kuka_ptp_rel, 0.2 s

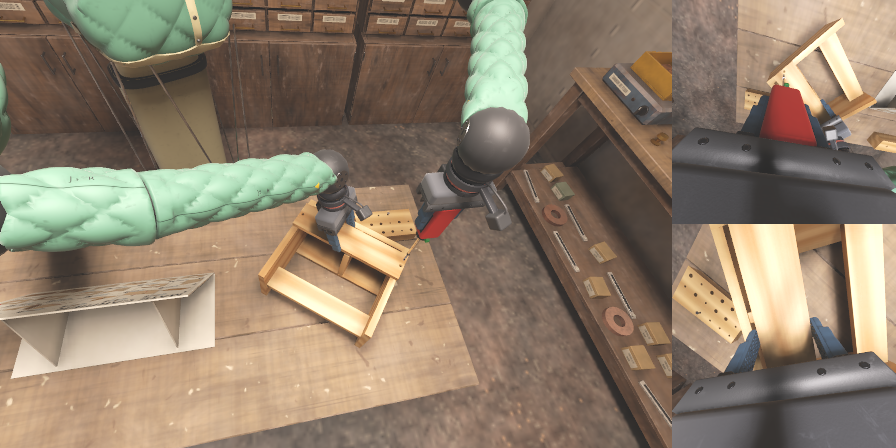R joints 83 16 -112 103 56 -61 -106, 698 139 165, 30 16 -94, 45 -89 0, 69. L joints 82 43 -84 96 -97 91 28, 836 211 368, 0 0 -100, -42 -91 0, 42. Torso joints 889. Base. Camera 950 -182 868, -35 39 -85, 58 80 13

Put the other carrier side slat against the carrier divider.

R: PTP_REL {A1 -0.22, A2 0.01, A3 -0.34, A4 0.16, A5 -1.10, A6 0.18, A7 0.16}
R: GRIP(59.3)
L: GRIP(32.0)
